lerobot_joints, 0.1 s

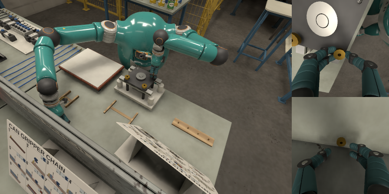R joints 105 84 -86 81 -89 68 132, 614 -448 54, 27 -10 -96, 33 94 0, 46, tips 0 -32 145, 12 31 146, -12 31 146. L joints 117 49 -60 126 -70 98 -92, 325 46 154, 0 1 -100, -95 30 0, 19, tips 0 18 144, 12 -19 146, -12 -18 146. Torso joints 409. Base. Camera 973 -88 765, -61 10 -79, 5 100 8
{"right_j1.pos": 105.0, "right_j2.pos": 84.1, "right_j3.pos": -86.4, "right_j4.pos": 81.2, "right_j5.pos": -88.7, "right_j6.pos": 68.3, "right_j7.pos": 131.9, "right_grip.pos": 36, "right_thumb_x.pos": 0.0, "right_thumb_y.pos": -32.0, "right_thumb_z.pos": 145.1, "right_index_x.pos": 11.5, "right_index_y.pos": 31.0, "right_index_z.pos": 146.3, "right_middle_x.pos": -11.5, "right_middle_y.pos": 30.9, "right_middle_z.pos": 146.0, "left_j1.pos": 117.3, "left_j2.pos": 49.2, "left_j3.pos": -59.7, "left_j4.pos": 126.1, "left_j5.pos": -70.1, "left_j6.pos": 98.4, "left_j7.pos": -91.8, "left_grip.pos": 15, "left_thumb_x.pos": 0.0, "left_thumb_y.pos": 18.1, "left_thumb_z.pos": 144.4, "left_index_x.pos": 11.5, "left_index_y.pos": -18.7, "left_index_z.pos": 146.1, "left_middle_x.pos": -11.5, "left_middle_y.pos": -17.6, "left_middle_z.pos": 145.8, "t1.pos": 409.5, "forward.pos": 0.0, "left.pos": 0.0, "turn_left.pos": 0.0}

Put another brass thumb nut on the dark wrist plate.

{"right_j1.pos": 105.0, "right_j2.pos": 84.3, "right_j3.pos": -86.3, "right_j4.pos": 81.4, "right_j5.pos": -88.7, "right_j6.pos": 68.4, "right_j7.pos": 131.9, "right_grip.pos": 36, "right_thumb_x.pos": 0.0, "right_thumb_y.pos": -32.1, "right_thumb_z.pos": 145.1, "right_index_x.pos": 11.5, "right_index_y.pos": 31.1, "right_index_z.pos": 146.3, "right_middle_x.pos": -11.5, "right_middle_y.pos": 31.1, "right_middle_z.pos": 146.0, "left_j1.pos": 116.6, "left_j2.pos": 48.6, "left_j3.pos": -58.9, "left_j4.pos": 126.1, "left_j5.pos": -70.2, "left_j6.pos": 99.4, "left_j7.pos": -120.3, "left_grip.pos": 3, "left_thumb_x.pos": 0.0, "left_thumb_y.pos": 1.9, "left_thumb_z.pos": 137.5, "left_index_x.pos": 11.5, "left_index_y.pos": -3.0, "left_index_z.pos": 141.2, "left_middle_x.pos": -11.5, "left_middle_y.pos": -4.2, "left_middle_z.pos": 141.3, "t1.pos": 409.0, "forward.pos": 0.0, "left.pos": 0.0, "turn_left.pos": 0.0}
